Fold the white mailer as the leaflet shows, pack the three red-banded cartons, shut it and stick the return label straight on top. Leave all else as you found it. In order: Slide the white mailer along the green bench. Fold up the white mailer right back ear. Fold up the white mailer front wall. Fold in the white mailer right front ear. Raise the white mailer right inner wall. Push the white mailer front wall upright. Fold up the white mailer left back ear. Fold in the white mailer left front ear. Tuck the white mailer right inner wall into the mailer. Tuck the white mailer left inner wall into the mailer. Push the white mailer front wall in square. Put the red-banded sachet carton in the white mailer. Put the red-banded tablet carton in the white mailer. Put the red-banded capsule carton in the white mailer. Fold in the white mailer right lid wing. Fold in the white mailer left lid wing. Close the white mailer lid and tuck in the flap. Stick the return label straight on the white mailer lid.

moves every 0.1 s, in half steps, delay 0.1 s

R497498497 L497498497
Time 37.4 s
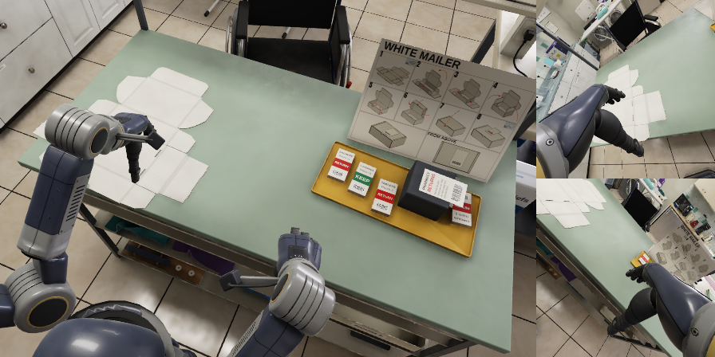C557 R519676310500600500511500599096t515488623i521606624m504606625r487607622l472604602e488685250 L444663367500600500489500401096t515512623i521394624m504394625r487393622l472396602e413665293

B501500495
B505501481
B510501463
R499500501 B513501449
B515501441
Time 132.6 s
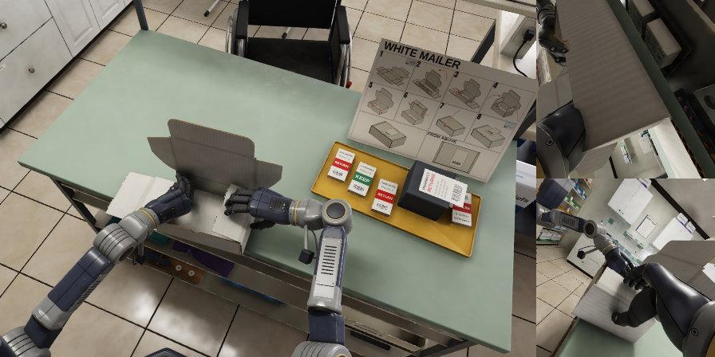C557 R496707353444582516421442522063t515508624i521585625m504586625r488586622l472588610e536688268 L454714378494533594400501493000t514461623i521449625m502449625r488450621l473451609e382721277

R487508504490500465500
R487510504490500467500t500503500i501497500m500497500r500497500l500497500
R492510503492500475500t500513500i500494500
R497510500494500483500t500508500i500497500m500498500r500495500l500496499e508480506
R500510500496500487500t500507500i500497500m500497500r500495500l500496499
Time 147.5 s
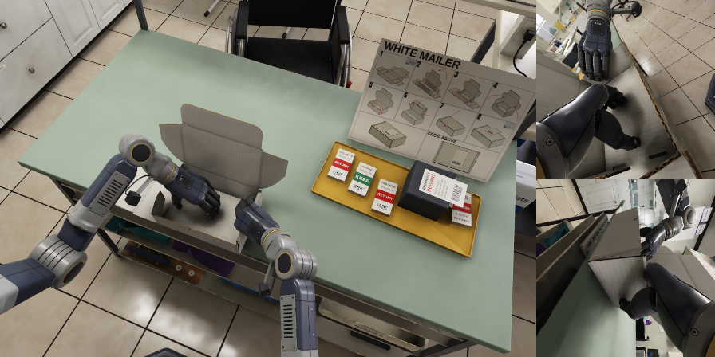C557 R503718360509570571409476534006t512537622i520556624m504560624r488563621l471566609e531703243 L465721365501600502404501526075t515499624i521408625m504408625r487408622l472407608e396703323

R501532504t506507498l502496499
R501534504t504508498i500496499l501499500
R501534504
L499540501
R500532506r500499500 Lm500503501
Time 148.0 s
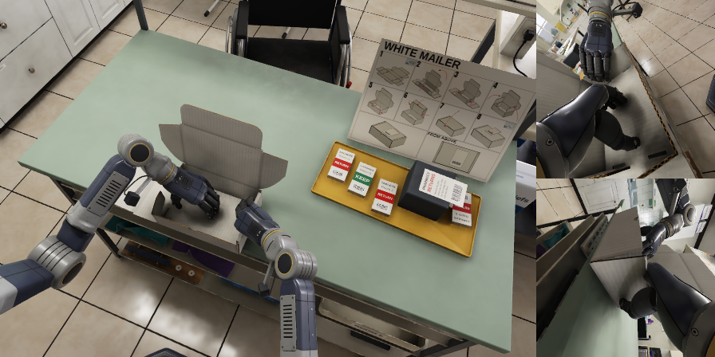C557 R503718360508571570410475536006t512537623i520556624m504560624r488563621l472567609e530703243 L465721365502600502404502526075t514498624i521408625m504407626r487408622l472407608e396703323

Rt504509498i500495499m501497500 Lt500490501
R500532506 Lm501504501
R500538506
R500542506i500495498
R500544506
R501546507l501498500
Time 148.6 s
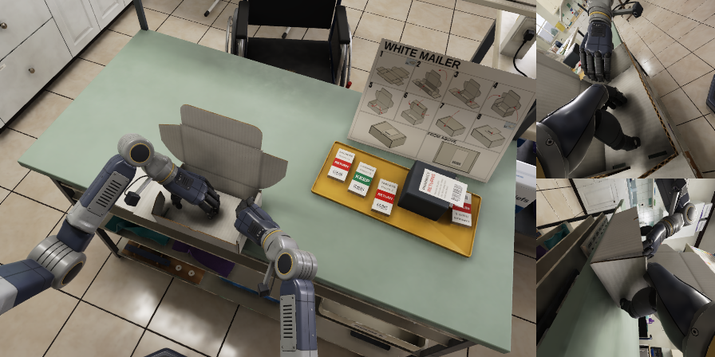C557 R503719359508572569410475536005t511538623i521556625m504559625r487563621l472567609e530703243 L465721365502600502404502526075t514498624i521408625m504407626r487408622l472407608e396703323

R501546507
Lm501505500
R501546507
hold
hold
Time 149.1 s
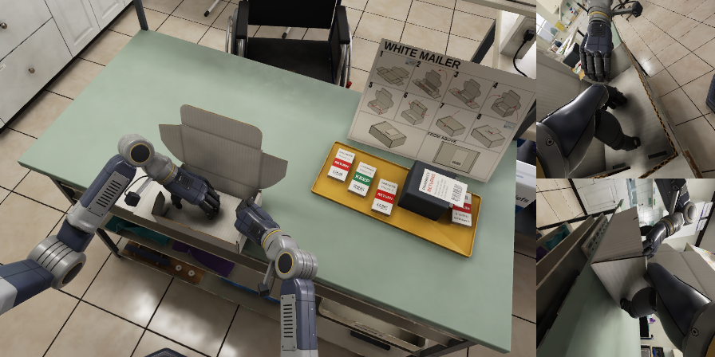C557 R503719359507572569410475536005t510538623i521556625m504560625r487564622l472568610e530703244 L465721365502600502404501526075t514498624i521408625m504407625r487408622l472407608e396703323

Lt501490502
R501546507 Lm501506501
hold
Lt501490501
Lt501495500i500503500m500503500
R501548507 Lt501490500i500506500
Lt501484500i500509501m500505500
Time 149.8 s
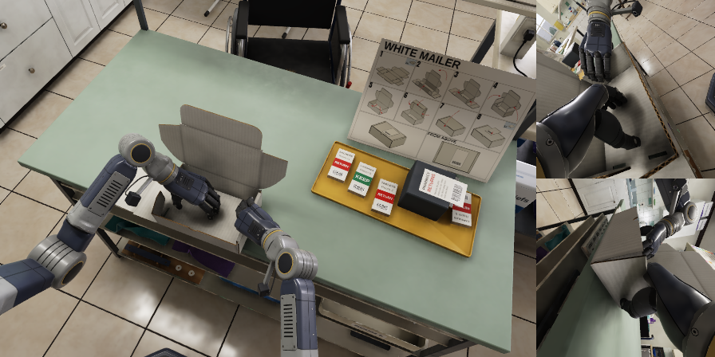C557 R503719359507573568410475536005t510538623i521556625m504560625r487564622l472568610e530703244 L465721365501600502404500526074t514498625i521410625m504408625r487408622l472407608e397703323

R501546507 Lt501484500i500507500
L497542503t501489501i500504501m500503501
L499542501t501492500i500503500
Lt501494500i500501500m501500500
L499542501496502499500t501495500i501500500
Lt501496501
Lt501497501i500499501m500499501
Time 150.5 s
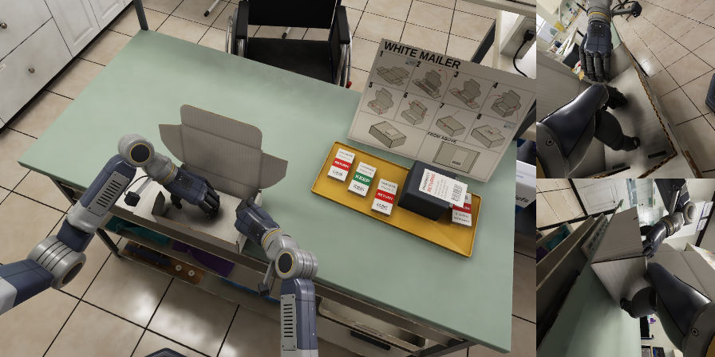C557 R503719359507573568410475536005t510538623i521556625m504560625r487564622l472568610e530703244 L464721365502600502404501527072t514498624i521411625m504410625r487408622l472407608e396703323

Lt501498501
R501548507 Li500498500
R501550507
hold
Lt501499500
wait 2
Lt501499501i501498500
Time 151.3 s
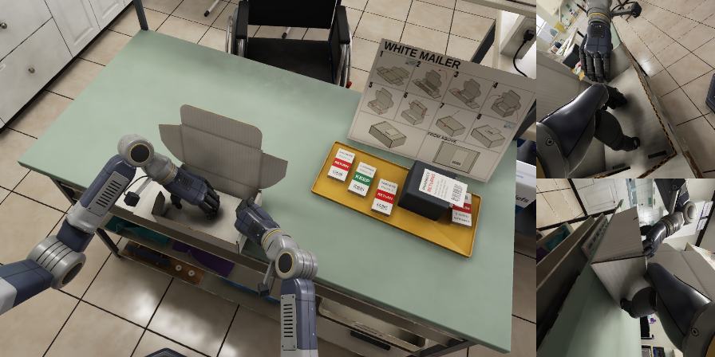C557 R503719359507573568410474537005t510538623i521556625m504560625r487564622l472568610e530703244 L465721365502600502404501527073t514498624i520411625m504410625r487408622l472407608e396703323

hold
hold
Lm500498500
R501550507
R501552507
R501554507
R501556507
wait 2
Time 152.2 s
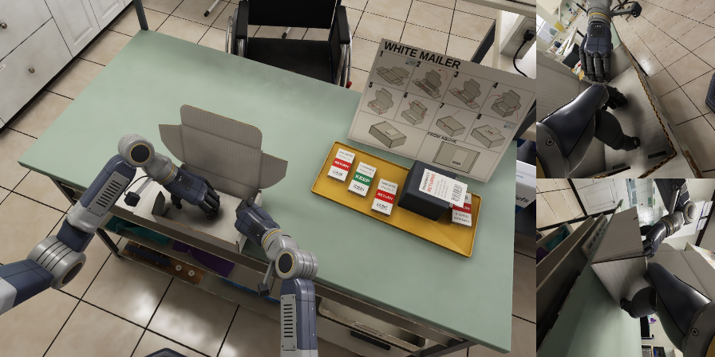C557 R503719359507573568411474537005t510538623i521556625m504560625r487564622l472568610e530703244 L464721365502600502404501527073t514498624i520411625m504410625r487408622l472407608e396703323

hold
hold
R501548507 L499528501
R501542507 L499508501t501494500i501505500m500503500r500510500l500508501
L500468503t502481500i500512500m500508500l500509501
L500424503t503466496i500520499m500512499
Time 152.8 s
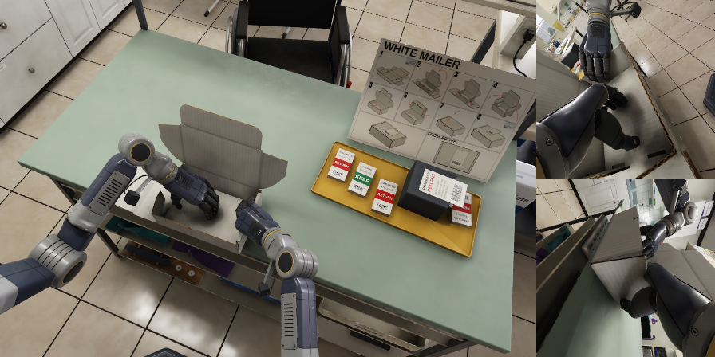C557 R503719359507573568410475536005t510538623i521556625m505560625r487564622l472568610e531703244 L464721365501600500404501527067t514494624i521413625m504411625r487413622l472412609e396703323

L496408507506500494500t504458489i499524496m500515498r500506500l500505500
L490422513516502493500t503465487i500523494m501517497r500511500l500510500
L487456516517502492500t498511504i501500502m500503502r500506500l500508500
L493488510t497521509i501494504m500501503r500510500l500506500
L500504506503500500500m500501502r500505500l500506500
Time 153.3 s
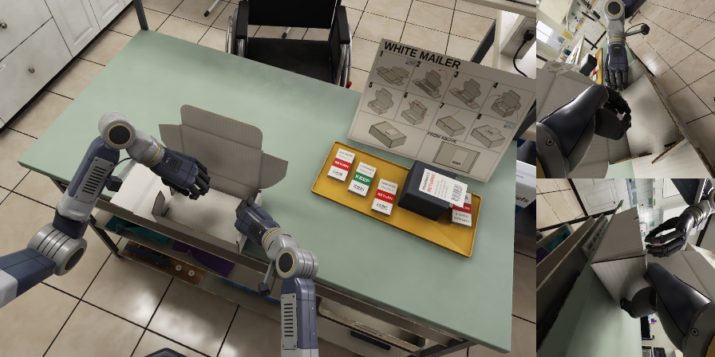C557 R503719359507573568410475536005t510538623i521556625m505560625r487563622l472567610e530703244 L462702367507599510404504528014t516461621i521436624m504428625r487426622l472424609e397699328

L503506503m500505500r500505500l500506500
Lm500503500r500503500
R503502503500500500500 L503502503m500503500r500502500
hold
Rt505510497i500493498m500496499
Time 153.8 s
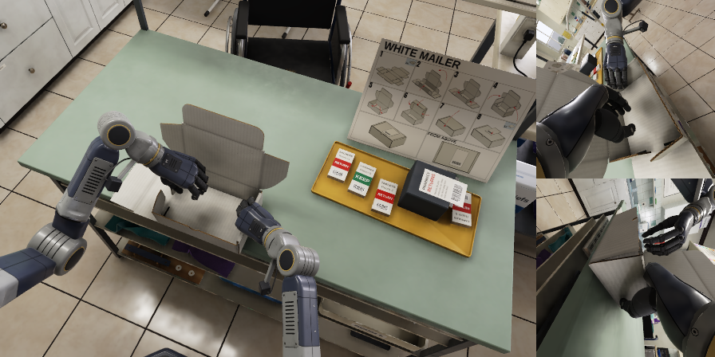C557 R503719360506575566410475537006t511537623i521556625m505559625r487563621l473567610e531702244 L462702368506599511404503528025t515473625i521433626m504432626r487433622l472431609e397699328

hold
hold
R492522494 L499496493499500501500
R489536491504500499500 L500492492499498501500
R490536490 L493492501513500496500
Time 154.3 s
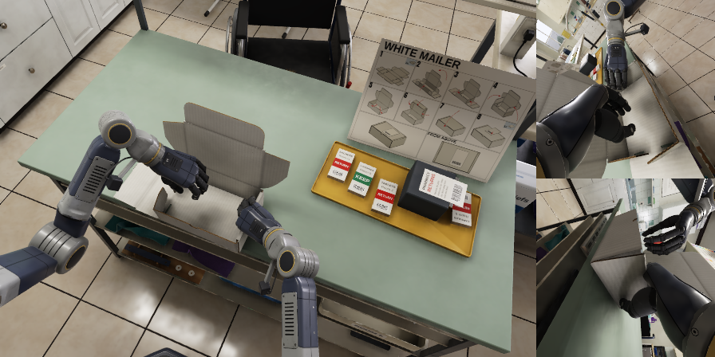C557 R503719360507573568411474537005t511537623i521556625m504559625r487563621l473567610e530704243 L462701367506599510404503528025t515473625i521433626m504433625r487433622l472431609e397699328

L480496514527502490500
L473498521531504486500
L473500524533504485500
R492534494 L473502524534502486500
L474502523534502486500
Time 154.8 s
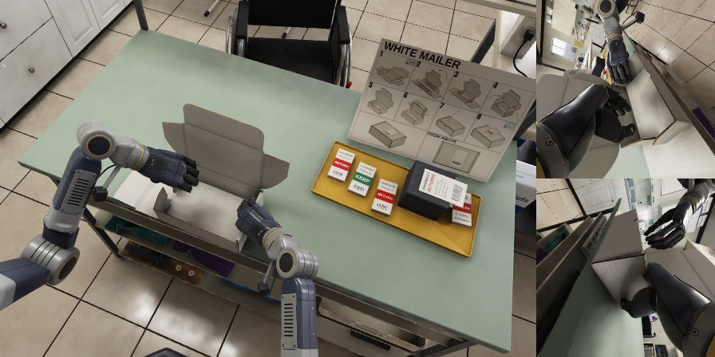C557 R503720359507574567412473538005t509538623i521556625m504559626r487563622l472567610e530704243 L457700372517592535405505531025t515473625i521433626m504433625r487433622l472431609e392704323

L474502523534504486500
L473504521531504486500
L476518518527502487500
L482532515523502492500
L491542508514502494500
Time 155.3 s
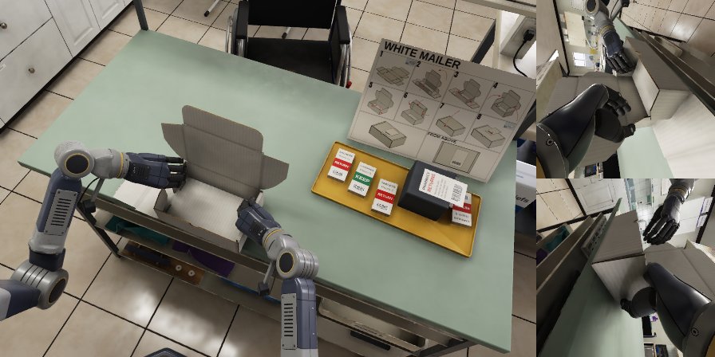C557 R503720359506574567412473538005t509538623i521556625m504559626r487563622l472567610e530704243 L450702379528576559407507535025t515473625i521433626m504433625r487433622l472431609e385712312

L500550503
L500554500
L501550499
L501530499
hold
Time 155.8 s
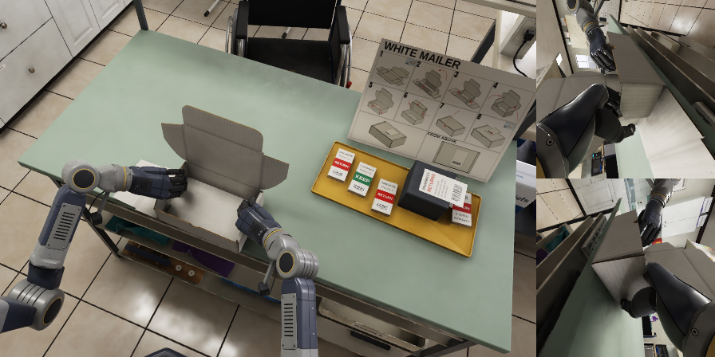C557 R503720359506574567412473538005t509538623i521556625m504559626r487563622l472567610e530704243 L450715380530573562407507536025t515473625i521433626m504433625r487433622l472431609e384716302

hold
Lt500496500i500505500m500504500r500504500l501504500
Lt500495500i500506500m500505500r500505500l501505500
Lt500495500i500506500m500505500r500505500l500505500
Lt500495500i500506500m500505500r500505500l500504500
Lt500495500i500506500m500505500r500505500l500504500
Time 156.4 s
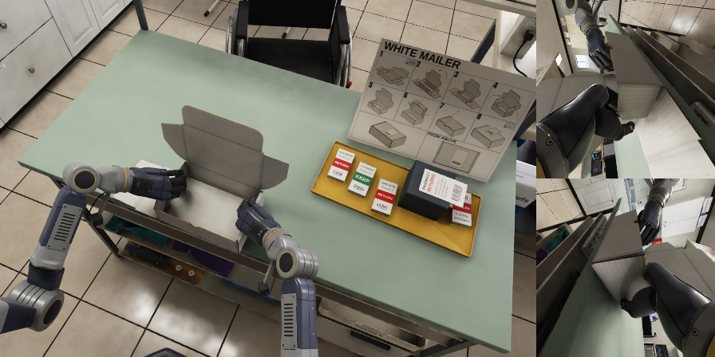C557 R503720359506574567412473538005t509538623i521556625m504559626r487563622l472567610e530704243 L450715380530573562407507536014t515468625i521439626m504438626r487438622l472436609e384716302

Lt500495500i500507500m500506500r500505500l500504500
Lt500495500i500507500m500506500r500505500l500504500
Lt500495500m500506500r500506500l500504500
L500502500t500499499m500501499r500501500l500506500
L499504499504500499500t502484493i499509496m500504497r501503499l500509500
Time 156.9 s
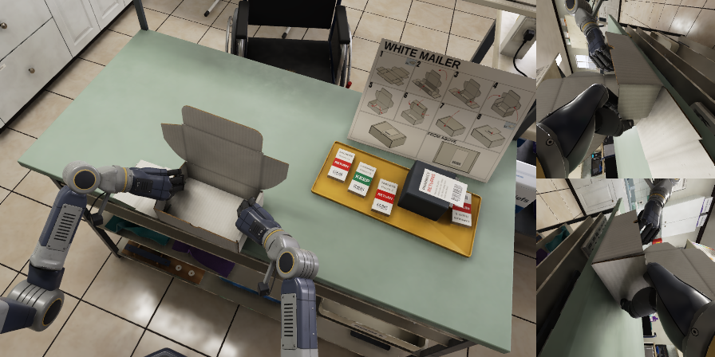C557 R503720359507574567412473538005t509538623i521556625m504559626r487563622l472567610e530704243 L450715380530573562407507536001t515463625i521448626m504446626r487445623l472442609e384716302

L499508496508500497500t504469485i498516492m500507496r501506498
R492532494 L499508496508500497500t506460477i498521488m501510494r501507497
L499508496508498497500t506462479
Li497522489m501511495r501507497
L499504499501500499500t506464479
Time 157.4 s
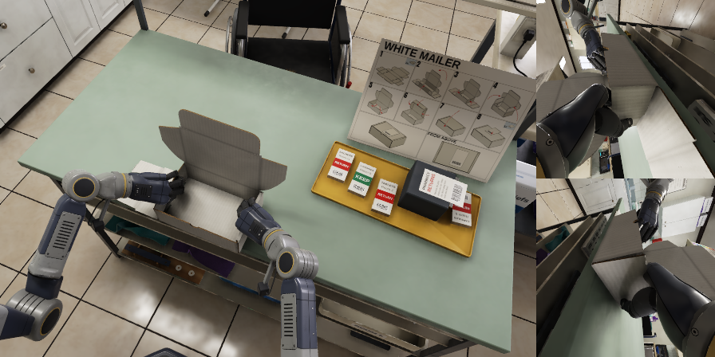C557 R503720359507574567412473538005t509538623i521556625m504559626r487563622l472567610e530704243 L450716379531567567407507537000t515460623i521449625m505446625r488445622l472451609e384718297

Li498523488
Lm500511494
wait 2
R492520494
R490508493 L499500499
R487506484506496497500e489510480 L494500491
